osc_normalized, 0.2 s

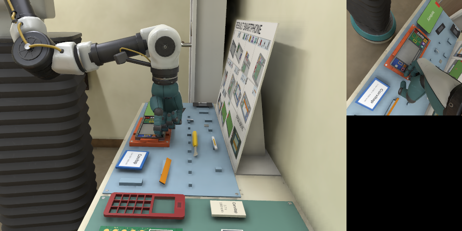R 408 -478 852, -10 -52 -85, 17 83 -53, 5, tips 18 32 106, 18 61 108, 6 43 74, -10 40 66, -21 39 60. Base. Camera 361 -1104 1132, 12 93 -34, 99 -13 0

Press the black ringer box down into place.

[-0.002, -0.006, -0.003, 0.000, 0.000, 0.000, 0.89, 0.000, 0.000, 0.000, 0.000, 0.000, 0.000, 0.000, 0.000, 0.000, 0.000, 0.000, 0.000, 0.000, 0.000, 0.000, 0.000, 0.000, 0.000]
